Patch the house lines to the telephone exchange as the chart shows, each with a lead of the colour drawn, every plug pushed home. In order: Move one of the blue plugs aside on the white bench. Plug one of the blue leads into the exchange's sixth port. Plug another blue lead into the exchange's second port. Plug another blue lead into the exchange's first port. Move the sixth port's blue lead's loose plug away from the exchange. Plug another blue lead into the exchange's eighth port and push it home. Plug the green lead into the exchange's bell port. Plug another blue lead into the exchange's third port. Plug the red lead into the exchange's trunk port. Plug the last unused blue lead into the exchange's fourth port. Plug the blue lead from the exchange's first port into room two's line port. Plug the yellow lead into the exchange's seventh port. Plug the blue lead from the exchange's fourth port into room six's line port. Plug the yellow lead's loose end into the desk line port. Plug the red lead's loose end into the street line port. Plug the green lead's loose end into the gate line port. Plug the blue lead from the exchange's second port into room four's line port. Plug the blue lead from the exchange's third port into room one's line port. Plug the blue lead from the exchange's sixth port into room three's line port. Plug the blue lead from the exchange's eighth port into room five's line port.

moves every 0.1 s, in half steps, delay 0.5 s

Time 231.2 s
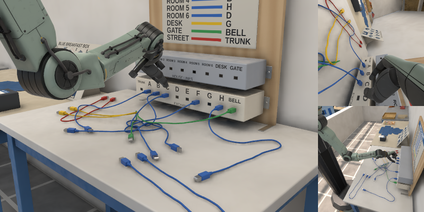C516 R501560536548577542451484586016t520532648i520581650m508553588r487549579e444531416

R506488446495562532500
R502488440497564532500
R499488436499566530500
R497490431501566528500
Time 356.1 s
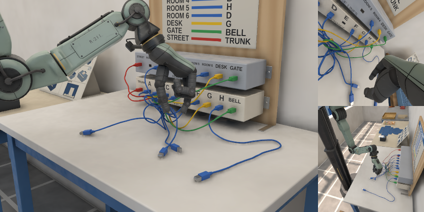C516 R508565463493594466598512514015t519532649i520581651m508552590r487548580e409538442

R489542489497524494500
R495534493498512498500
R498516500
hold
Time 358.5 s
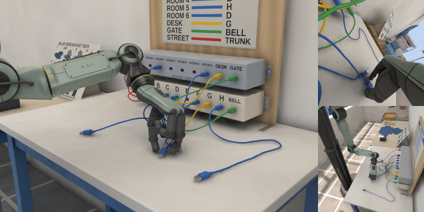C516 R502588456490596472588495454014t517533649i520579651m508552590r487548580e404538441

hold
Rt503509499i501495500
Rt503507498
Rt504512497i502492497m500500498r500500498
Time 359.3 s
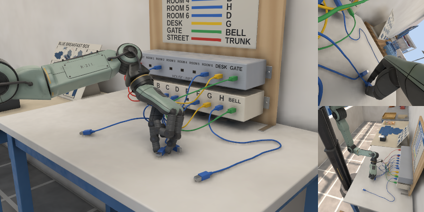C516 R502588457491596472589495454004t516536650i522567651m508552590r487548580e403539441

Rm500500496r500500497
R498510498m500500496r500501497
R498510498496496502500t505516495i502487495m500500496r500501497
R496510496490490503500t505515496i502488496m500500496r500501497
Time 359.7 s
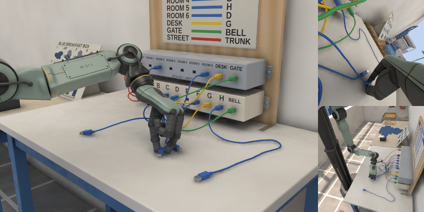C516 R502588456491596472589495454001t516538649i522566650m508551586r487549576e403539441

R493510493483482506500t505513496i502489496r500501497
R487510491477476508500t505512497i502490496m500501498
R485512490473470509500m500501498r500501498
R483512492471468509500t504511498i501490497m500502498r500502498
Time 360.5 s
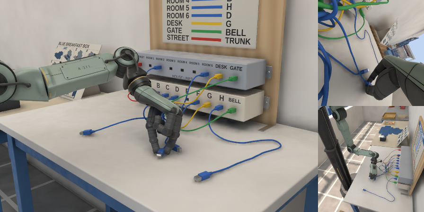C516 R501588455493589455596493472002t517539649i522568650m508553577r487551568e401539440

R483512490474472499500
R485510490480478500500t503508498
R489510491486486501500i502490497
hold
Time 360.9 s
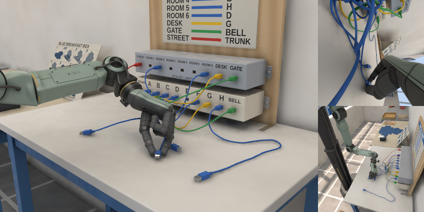C516 R498589453502578437600492494003t517540649i521569651m508554576r487552567e396539438

hold
hold
hold
hold
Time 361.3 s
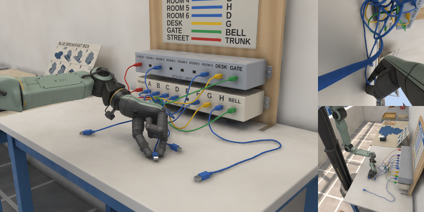C516 R496589451516565426599492514003t518540649i521569651m508554576r487552567e390540434

hold
R498484498t502510498i502488496r500499501
R500462500500498500500t503515496i503483494m500500501
R502448504500496500500t501514496
R501446508502494502500t502512497i502485495m500500499
R502444516504488504500t502508498i501490497m500500499
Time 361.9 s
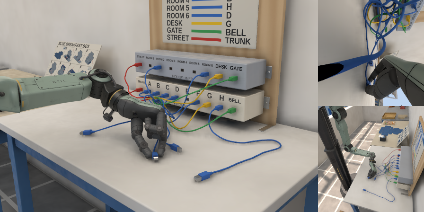C516 R495589451517564425598492516003t518540649i522569651m508554576r487552567e389540433

R501444528503480508500
R501440546505466515500t502509498m500500501
R502434561506454521500t502511497i501488496
R503434567506448521500t502513496i502487495
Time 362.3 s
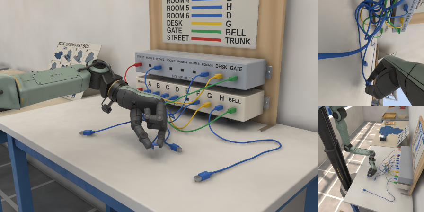C516 R496579452519565426598492519002t517539649i522567651m508554576r487551568e388540432

R505436569506444519500t502514496i502485495
R507442571506442517500t503516496i503484494m500500499
R509448569507442513500t503518495i503483493
R509454569507442511500
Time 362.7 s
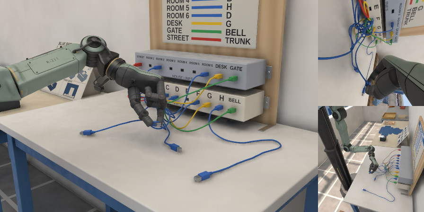C516 R496568460527569433593500538003t518539649i522567651m508554576r487551568e387540432

R509456567509442507500t504518495i503484494
R511462568510440503500
R511466566510440501500
R513470566510442499500
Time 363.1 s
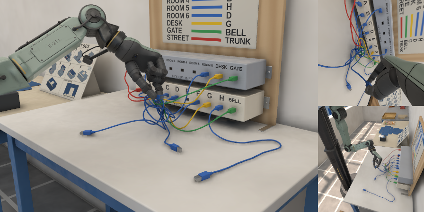C516 R498554479545576454563509577003t517539649i522566650m508554576r487551568e392540435

R514476564511442495500
R514480562511440493500
R514482562513442491500
R514486560515444488500
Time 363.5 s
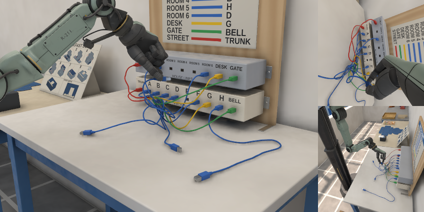C516 R500546493557579478528507596002t516539649i523566650m508554575r487551568e397539438

R514494558516444486500
R515502554513450487500
R517512548513458489500t506517495
R520528540511472493500
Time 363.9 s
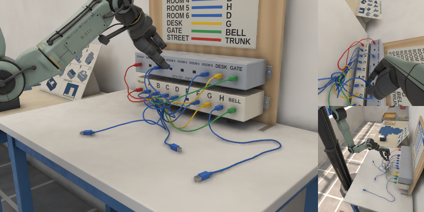C516 R503539510563576515479498598002t516539649i523566650m508554575r487551568e410537443

R521540530506484497500
R518544522
R514536516
R507522509
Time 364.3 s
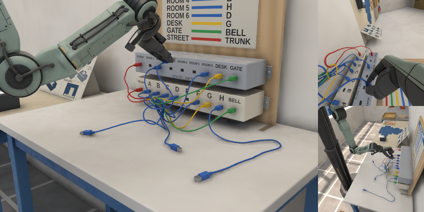C516 R505539524559566546444493583002t516539649i524566650m508554575r487551568e419535445

hold
Rt506515496i501486495r500501499
Rt505510498i500490497
Rt505508498i500492497
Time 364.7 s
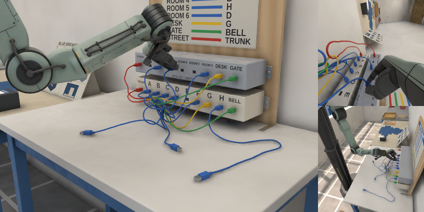C516 R509547529557564552438492578002t517539649i524567650m508554575r487551568e422534447

Rm500500501r500499501
Rt503509498
Rt502510498
hold
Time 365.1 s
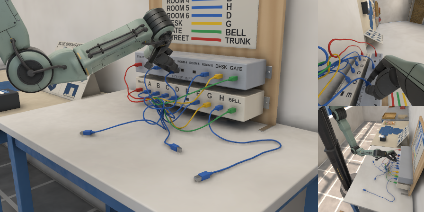C516 R510548530557564552438492578002t518539649i523567651m508554575r487552567e423533447

R500500500498500502500
R502500500496498504500
R504498500495498506500
R506498501495498508500
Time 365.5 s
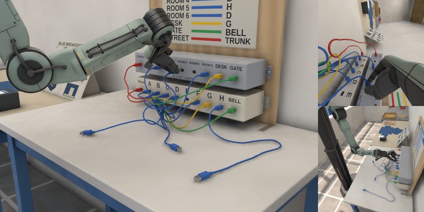C516 R510548530557564552438492578004t519538649i522567650m508554576r487551568e422533447

R504500500493498507500t501509497i501491497
R504500500493498505500
R504498500495498506500
R504500500495498506500
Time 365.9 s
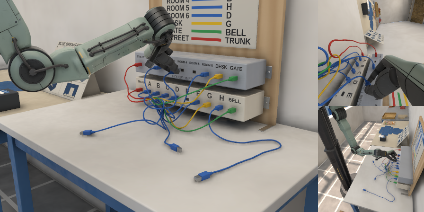C516 R510549530555566551438492578003t519538650i522567650m508554576r487551568e423533447

R504500500493498505500
R504498500493498505500
hold
R500500500500500502500
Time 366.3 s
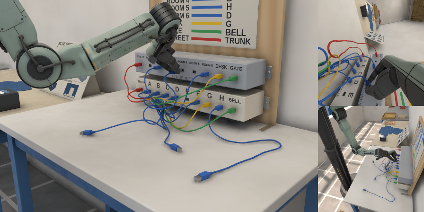C516 R511549530551571549437493577003t518538649i522567650m508554576r487551568e427531449

R500500500500500502500
hold
hold
hold
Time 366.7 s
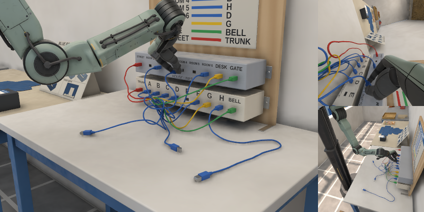C516 R511549530547575546436493577003t518538649i522567650m508554576r487551568e431529451

hold
Rt501509498
R500500500500498500500
R500500502496494504500
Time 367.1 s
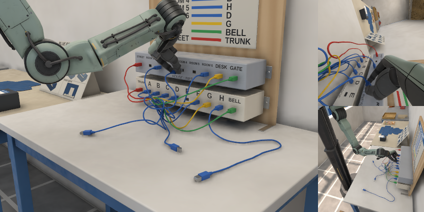C516 R511549530547575546436493577003t518538649i522567650m508554576r487551568e432529451

R504500504495492506500
R505500507
R507500507
R507500507
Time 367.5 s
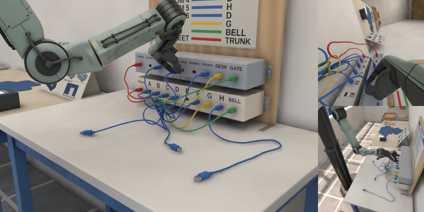C516 R511549530546576546436493576003t518538649i522567650m508554576r487551568e432529451

R507500507
R507500507
R507500507t501510498i502490497
R505500507t501512497i502488496
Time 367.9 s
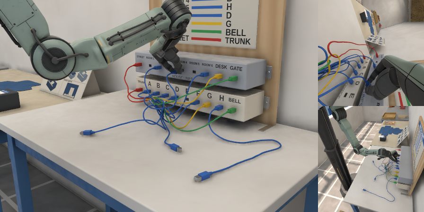C516 R512549531543578546433493574003t518538649i522567650m508554576r487551568e435527452

Rt500513497i502487496
Rt500515496i502486495
Rt501517495i502485494r500501499
R502500504t501518495i502484494m500500499
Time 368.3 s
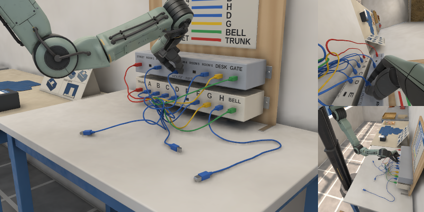C516 R513549532543578546433493574003t518538649i522567650m508554576r487551568e436526453

R506500505t503529490i504474488m500500501r500500501
R509500507500498498500t505541482i507463479
R513500509t505542482i507462479r500500501
R515500512500498500500m500500499r500500499
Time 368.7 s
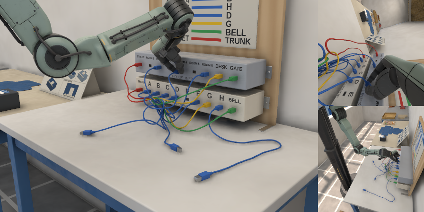C516 R514549532543578546433493574003t518538649i523566650m508554576r487551568e437526453

R517502514
R520502516
R520502516500498498500t506543481i506464480
R523504512500496498500
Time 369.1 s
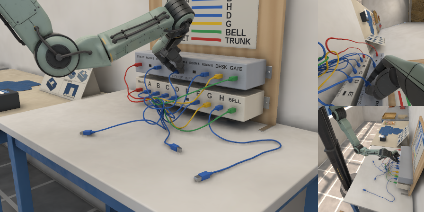C516 R514549532543578546432493573002t518538649i523565650m508554577r487551569e438526454

R517504508
R510502505502502498500
R508502505502504498500
R510502505500504498500
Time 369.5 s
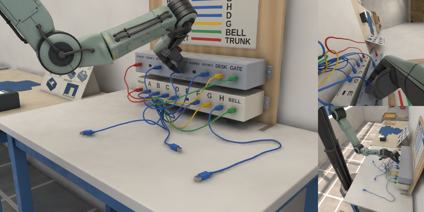C516 R515549533542578547432493573002t518539649i523565650m508554576r487551567e439525454

hold
hold
R506500503t504530489i504473487
R504500500500500500500t501509498i501492497
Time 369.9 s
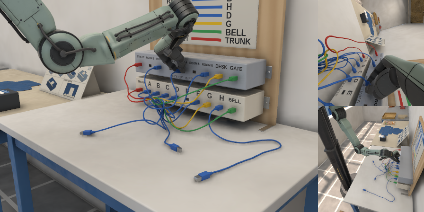C516 R515549533541578547432492573001t518539649i523566650m508554576r487551567e439525454

R502500500t500499500i500501500
hold
R500500500t500499500
R498498498i500500499
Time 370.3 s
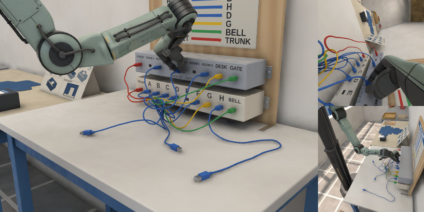C516 R515549533542578547432493573002t518539649i523566650m508554576r487551567e439525454

R491484493500498500500t501497499i500502499
R483468486t501494499i499508499m500500502r500498504
R478460480498502502500t502492499i498512499m500501505r500499506
R470462477495506506500t501496500i498510500m500499506r500499507
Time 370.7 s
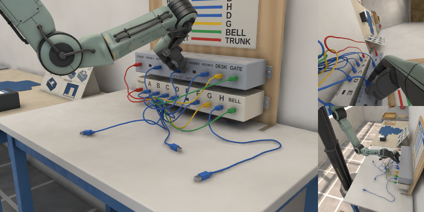C516 R515549533542578547432493573005t518537649i523568651m508554576r487551567e439525454

R460478474489512513500t501500500m500498509r500499507
R453500471484520522500i499501501r500499506
R441524468477530532500m500500506r500499504
R429540463472538541500
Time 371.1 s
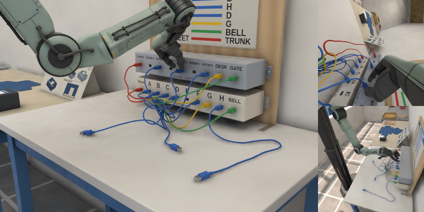C516 R512543530542578546432493573014t519532648i522575649m508554578r487550571e437526453

R426548458473542549500m499500502
R426550454477542552500r500500501
R429552452480542554500m500500501
R429554450484542557500
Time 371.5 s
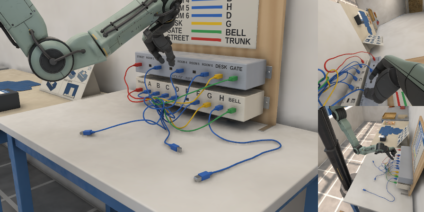C516 R503541524537587533442493581016t520531648i520581650m508552586r487549578e434528452

R429554450490542557500
R427556448494542556500
R427556446498542556500
R429556446502540555500
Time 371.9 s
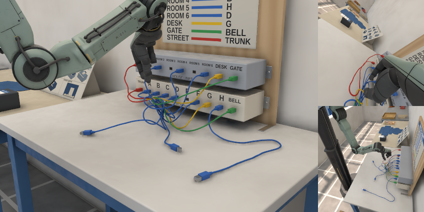C516 R484554511503600505478496597016t520532648i520580650m508552589r487549580e422533448

R440558454505534547500
R454558463506526537500
R470552477504516523500
R485542488501508510500
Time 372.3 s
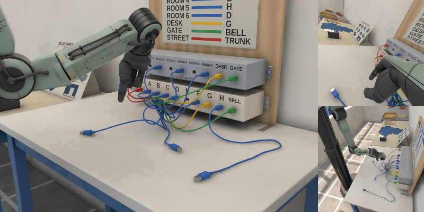C516 R466566499462592506512499599016t520532648i520580650m508552589r487549580e410538440

R494524495
hold
hold
hold
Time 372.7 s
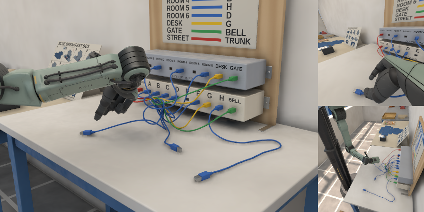C516 R455577492440578519532501595016t520532648i520580650m508552589r487549580e400539436

R487506505498502496500
R473512507497504492500
R465516508495504489500
R465518508497504488500
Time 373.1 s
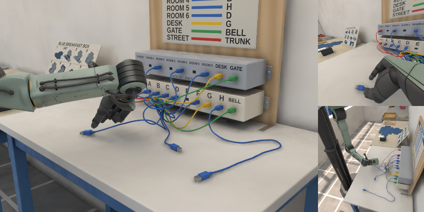C516 R454581491439576520534502594016t520532648i520580650m508552589r487549580e398539435

R473520507499504490500
R483522504499504494500
R492524501
R498524500
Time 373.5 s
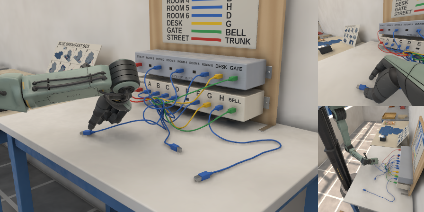C516 R449583492443580520536502593016t520532648i520580650m508552589r487549580e391540434

R500514500
R498510500498500500500t499501500
hold
Rt498501501
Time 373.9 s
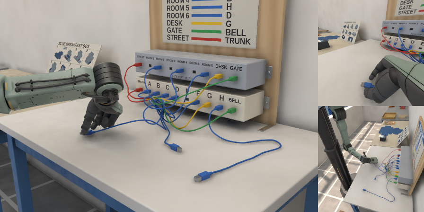C516 R445588493448583520538501593016t520532648i520580650m508552589r487549580e384540432

Ri499499500
Rt499504500i500495500
Rt499506500
Ri500494500
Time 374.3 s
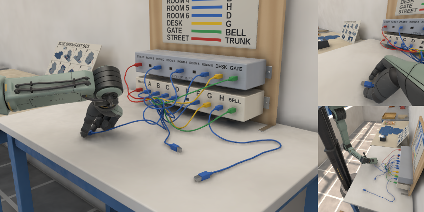C516 R445589493448583520538501593016t521531648i521580650m508552589r487549580e384539432

Rt498506500i500493500
Rt498506499i500493499
Rt498506499i500491499
Rt498506499i500490499
hold
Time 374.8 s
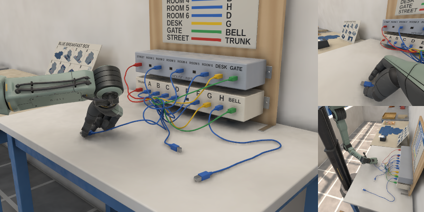C516 R446589493448583520538501593011t521535649i521578651m508552589r487549580e384540432

Ri501495498
Rt499509497i502490496m500500497r500500497
Rt500515495i503484494m500499496r500500496
Rt500517495i503483494
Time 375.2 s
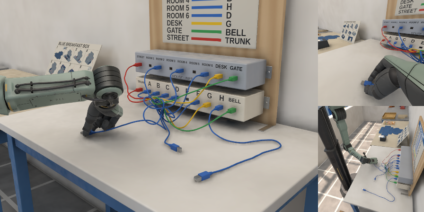C516 R446589493448583521538501593004t521539649i521572651m508553589r487549580e384540432

Rm500500496r500500497
Rm500500496r500500497
Rt499516495m500500496r500500497
Rm500500496r500500497
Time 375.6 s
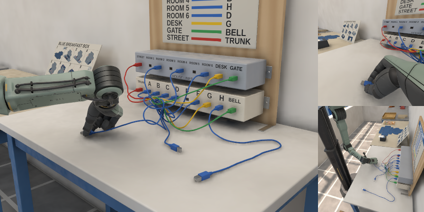C516 R446589493448583520538501593002t522541649i522570650m508553588r487549578e384540432

R496504502m500500496r500501497
R498484502
R500460502m500501497r500501497
R504444502498504500500t501511497i501488496r500501497
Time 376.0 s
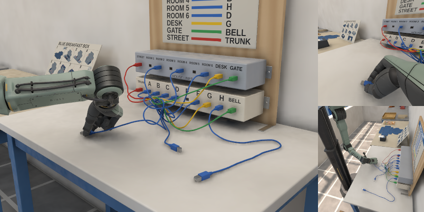C516 R446589493448583520538501593000t522541649i522570650m508552583r487549574e384540432

R507440507494510499500t501509497i501489497m500501498
R512440515490520501500t501511497i501488496m500501498r500501498
R519440526486530503500t502513496i502486495m500501499r500501499
R525440535483540504500t502515496i503485495
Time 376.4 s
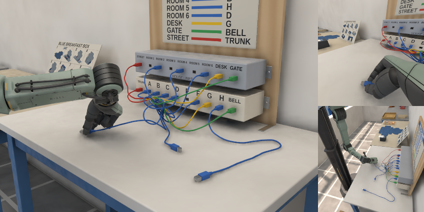C516 R445586493448583520538502593000t520542649i522570650m508552579r487550571e384540432

R528438541481546506500t502516495i503484495
R531440545481550504500
R535442548484554502500i502483494
R535446550488558501500t502516495
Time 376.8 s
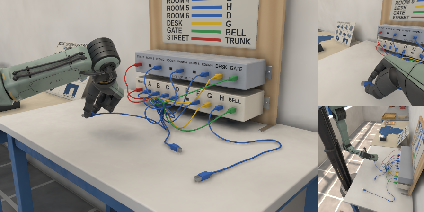C516 R448572497451585521551509585002t520541649i521570650m508554576r487551567e384540432

R537448554488560495500
R536454558491560491500
R536458560495562489500
R534462560499562488500
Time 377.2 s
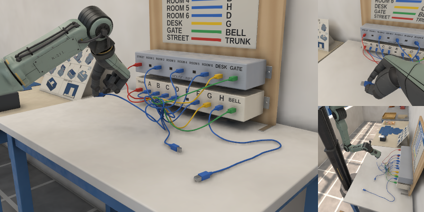C516 R454560505456586525575520562001t520541649i522570651m508554576r487551567e387540433

R532468562501560486500
R529472565506560484500
R525476567510560483500
R521480567512560481500
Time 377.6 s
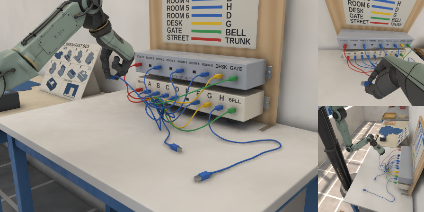C516 R463549518474590535596520521001t520541649i521570651m508554576r487551567e395539438

R519486566514558479500
R517494566516552478500
R516504564516548478500
R517516554514538483500
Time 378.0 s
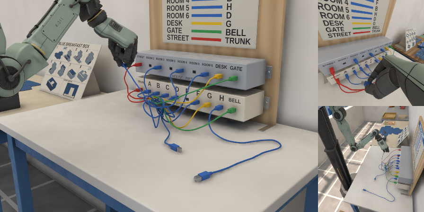C516 R471542533502590543596510475001t520541649i521570651m508554576r487551567e401538450

R520532542509522489500
R521542528505512494500
R520542518
R513530511500500500500
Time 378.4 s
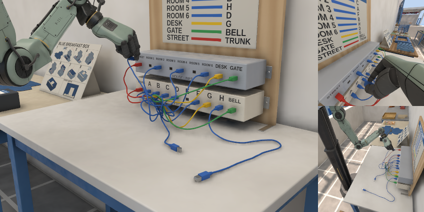C516 R477539549538581545575501434001t520541649i521570651m508554576r487551567e403533468

R506514505
Rt503514496i502486495
Rt503509498i502490497
Rt502507498i501492497
